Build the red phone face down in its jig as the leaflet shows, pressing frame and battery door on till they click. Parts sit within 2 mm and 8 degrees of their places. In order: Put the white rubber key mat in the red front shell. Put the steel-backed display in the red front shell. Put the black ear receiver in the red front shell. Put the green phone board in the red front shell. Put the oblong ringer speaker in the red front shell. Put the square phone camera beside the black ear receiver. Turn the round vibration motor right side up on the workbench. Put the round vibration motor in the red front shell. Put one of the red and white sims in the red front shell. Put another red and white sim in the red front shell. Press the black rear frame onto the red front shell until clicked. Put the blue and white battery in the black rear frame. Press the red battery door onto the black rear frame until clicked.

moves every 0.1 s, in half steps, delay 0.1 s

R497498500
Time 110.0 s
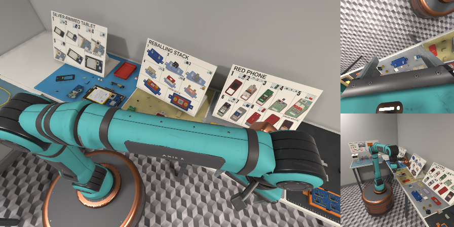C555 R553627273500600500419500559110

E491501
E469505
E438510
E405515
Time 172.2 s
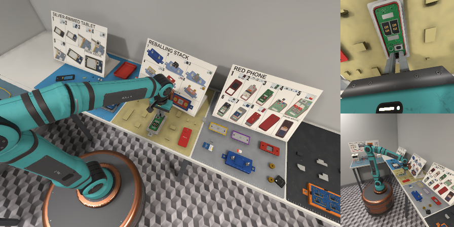C555 R496693378500600500408500539012

R497484499
R496472500
R489454505502496499500
R479440511506492498511
R460420523513480495500
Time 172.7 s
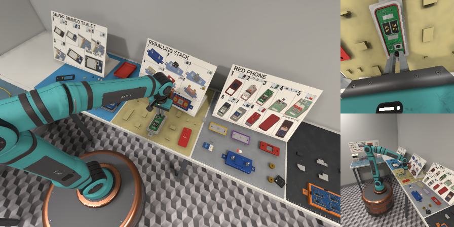C555 R495690378500600500408500539012

R438408534521468494500
R410406551531452492500
R387416566540438493500
R363438579548428496500
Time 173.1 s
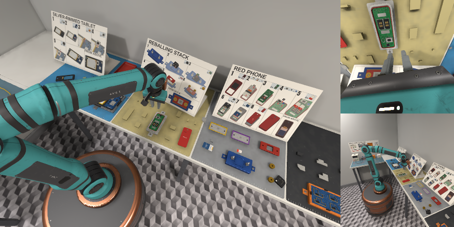C555 R487677383502600510403500525023

R350462584553422499500
R341478584552424505500
R342488583548430510500
R357492574539442512500
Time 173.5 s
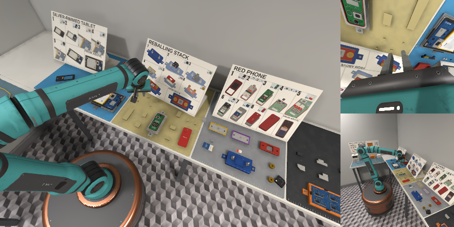C555 R465669396495594534401500485023

R380494561530456512500
R409496543518472508500
R434496530
R460498517
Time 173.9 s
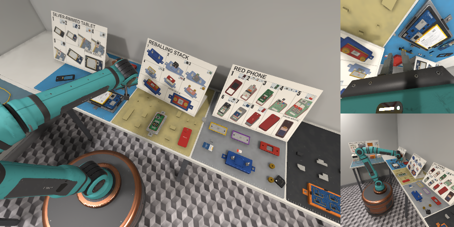C555 R446669406480586546409500459023

R479498508504498502500
hold
hold
hold
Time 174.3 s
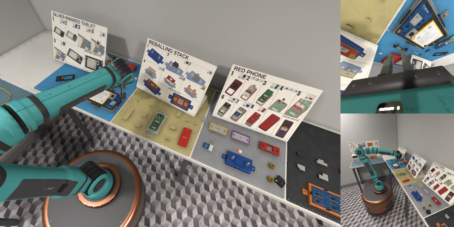C555 R441668409478585548410500457023

hold
R508500506502492501496
R518502513504484502500
R524510519506470505500
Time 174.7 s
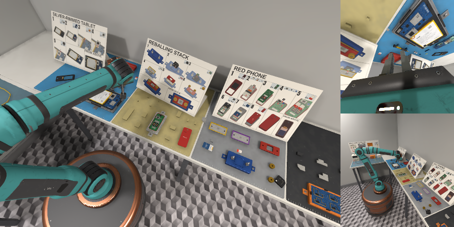C555 R441668409476585548411500455019

R524520519508454506500
R519532515511438509500
R514542512514426512500
R508546506513420516500
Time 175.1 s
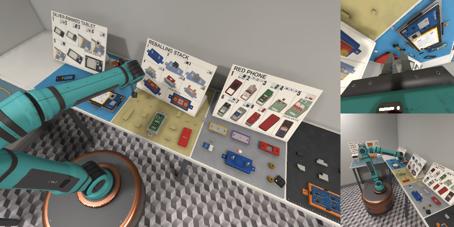C555 R445672412462582544425500434019

R504548501512416517500
R503548497510416518500
R501550494507418519500
R501550493504426518500
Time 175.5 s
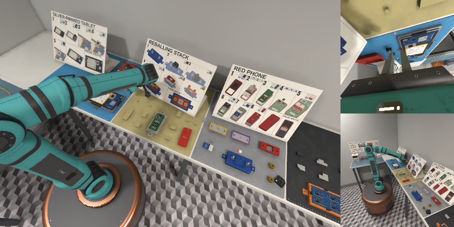C555 R446680413439575526461500408019

R502546493502436516500
R500542494501454512500
R501534496499470508500
R502522498500484504500
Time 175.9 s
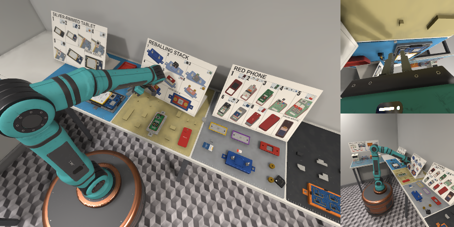C555 R446688412428569505493500400019

R500512498500492502500
hold
hold
hold
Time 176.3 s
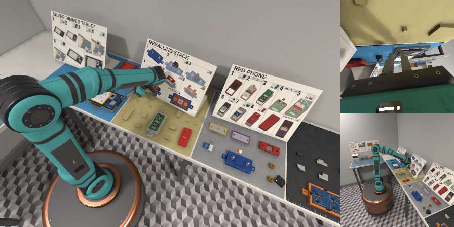C555 R446690412427568502498500400019

R500498500
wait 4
R500498500
hold
hold
R496510498
R490520498
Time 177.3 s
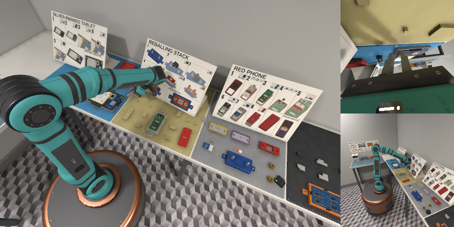C555 R447690412427568502498500400019

R488526498
R488522498
R492518498
R494512498
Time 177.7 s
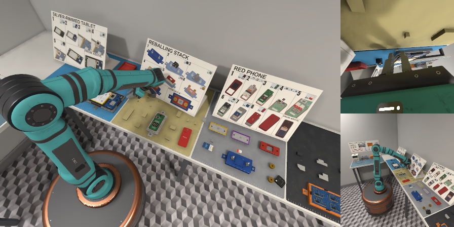C555 R445694412427568502498500400019

hold
R496502500
hold
R498500500500500500489
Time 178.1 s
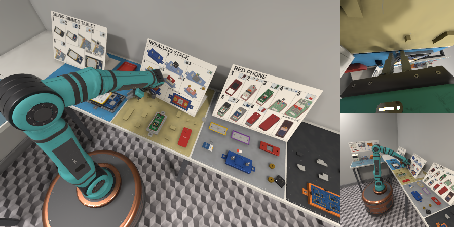C555 R444695412427568502498500400019

hold
hold
R498498498
hold
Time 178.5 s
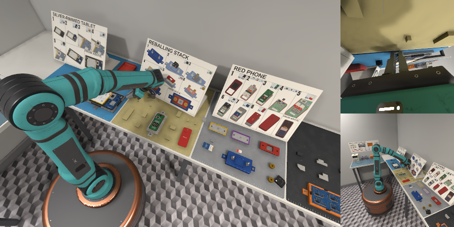C555 R444695412427568502498500400009

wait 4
R498498498
hold
hold
R502494498
R504488498
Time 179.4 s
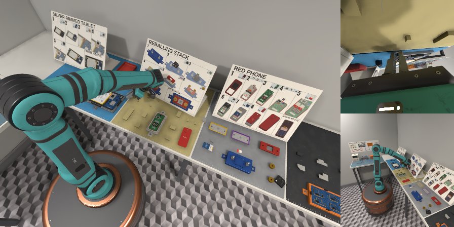C555 R444695412427568502498500400009

R508478498
R512470498500500498500
R512472496500500494500
R508480494
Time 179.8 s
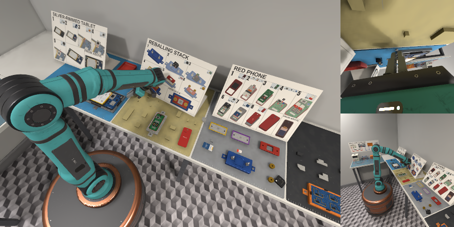C555 R446692412427569502498500400006

hold
hold
hold
R498498500500500502513
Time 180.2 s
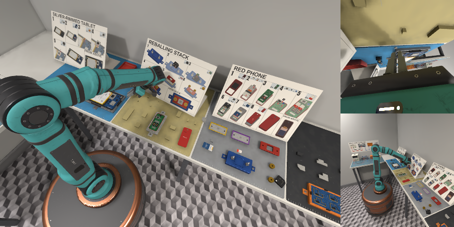C555 R446691411429570502498500400006

R498500502500500504500
R498500502500500506500
hold
R498498500
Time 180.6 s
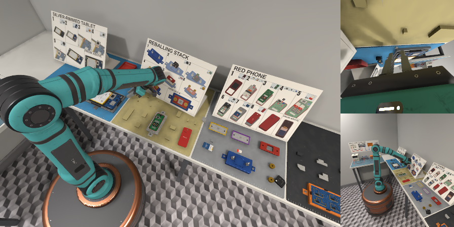C555 R446691412427569502498500400019

hold
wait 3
R492508498
R484516498
R480522498500500502500
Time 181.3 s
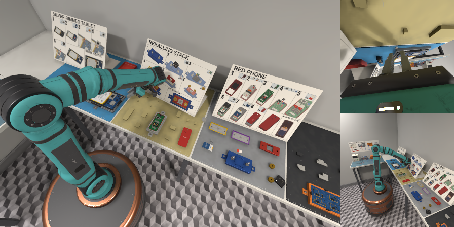C555 R446691412427568502498500400019

R480520498
R486514500
R490508500
R494504500
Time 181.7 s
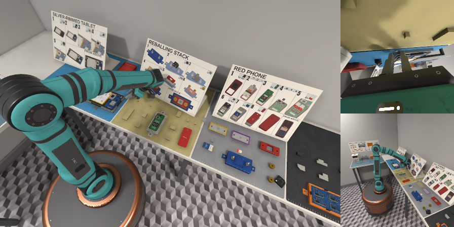C555 R443694412426567502498500400019

R496502498
hold
R498500498500500500489
hold
